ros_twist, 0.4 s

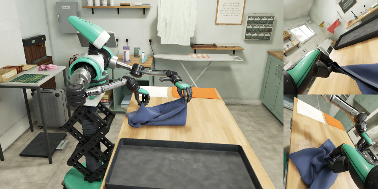R 373 -178 269, 4 4 -100, 65 76 6, 1, tips 16 45 121, 20 61 125, 4 60 125, -12 55 122, -27 57 109. L 654 -156 289, 24 -37 -90, -49 75 -44, 0, tips 17 -45 122, 22 -57 127, 4 -53 126, -13 -47 122, -28 -49 109. Base. Camera 490 -1561 879, -8 93 -37, 100 8 0

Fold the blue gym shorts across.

right_twist: {linear: {x: 0.000, y: 0.043, z: 0.114}, angular: {x: 0.06, y: -0.04, z: -0.02}}
right_gripper: {position: 0.000}
right_thumb: {thumb_x: 0.000, thumb_y: 0.000, thumb_z: 0.000}
right_index: {index_x: 0.000, index_y: 0.000, index_z: 0.000}
right_middle: {middle_x: 0.000, middle_y: -0.004, middle_z: -0.001}
right_ring: {ring_x: 0.000, ring_y: -0.003, ring_z: 0.000}
right_little: {little_x: -0.001, little_y: -0.004, little_z: 0.000}
left_twist: {linear: {x: 0.007, y: 0.045, z: 0.101}, angular: {x: 0.00, y: 0.00, z: -0.02}}
left_gripper: {position: 0.000}
left_thumb: {thumb_x: 0.000, thumb_y: 0.000, thumb_z: 0.000}
left_index: {index_x: 0.000, index_y: 0.000, index_z: 0.000}
left_middle: {middle_x: 0.000, middle_y: 0.000, middle_z: 0.000}
left_ring: {ring_x: 0.000, ring_y: 0.000, ring_z: 0.000}
left_little: {little_x: 0.000, little_y: 0.000, little_z: 0.000}
cmd_vel: {linear: {x: 0.000, y: 0.000}, angular: {z: 0.000}}
